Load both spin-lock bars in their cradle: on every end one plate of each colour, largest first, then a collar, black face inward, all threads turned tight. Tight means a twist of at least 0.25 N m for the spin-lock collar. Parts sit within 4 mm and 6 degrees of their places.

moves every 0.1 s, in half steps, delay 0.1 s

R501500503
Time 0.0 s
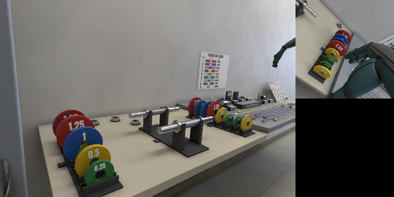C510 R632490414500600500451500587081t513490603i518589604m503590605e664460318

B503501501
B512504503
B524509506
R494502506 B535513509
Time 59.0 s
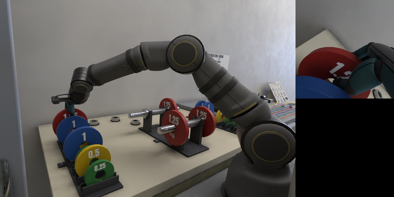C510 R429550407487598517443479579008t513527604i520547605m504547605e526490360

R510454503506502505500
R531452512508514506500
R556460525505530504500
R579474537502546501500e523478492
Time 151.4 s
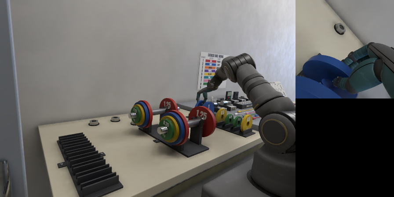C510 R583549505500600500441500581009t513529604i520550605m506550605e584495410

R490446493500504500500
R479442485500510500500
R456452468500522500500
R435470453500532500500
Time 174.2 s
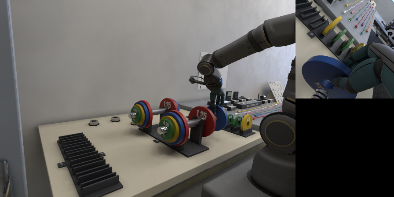C510 R576541432500600500580500559009t513528604i520550606m504550605e600470353

R494496495502500497500
R488496489505500494500
R483496485t502527488m501489495
R485494489
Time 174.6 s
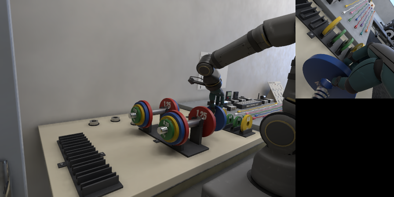C510 R575541431502600501580498559008t514528605i520550606m504549605e599470353

R489494492
R490494493
R489494492
R487494491
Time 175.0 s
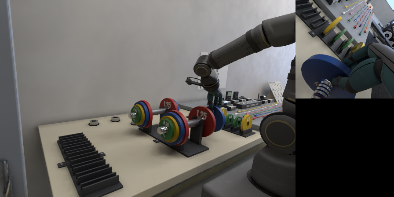C510 R573541429503600502580497559009t514528605i520550606m505549605e599470353

R482494487
R481494486
R485494489
hold
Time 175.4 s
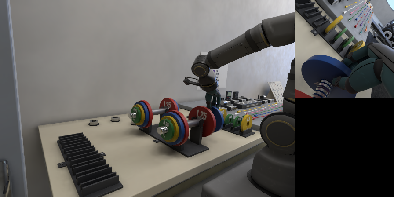C510 R570541427503600502580497559009t514528605i520550606m505549606e599470353

hold
hold
R499500502t501521492i498488496m499491496
Rt500507498i499496499m500497499
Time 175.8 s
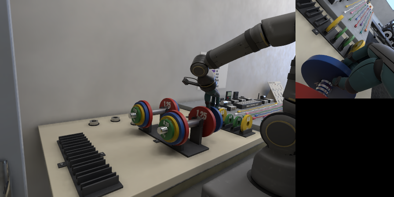C510 R569541426503600502580497559009t514528605i520550606m505549606e599470353

Rt500499500i500501500m500501500
Rt500499500i500501500m500501500
Rt500499500i500502500m500502500
Rt500498500i500502500m500502500
Rt500496499i500505499m500505499
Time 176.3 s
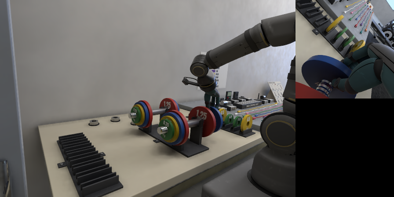C510 R569541426503600502580497559013t513526605i520552606m505551606e599470353

hold
Rt500498500i500503500m500503500
hold
R502496501t500501500i500499500
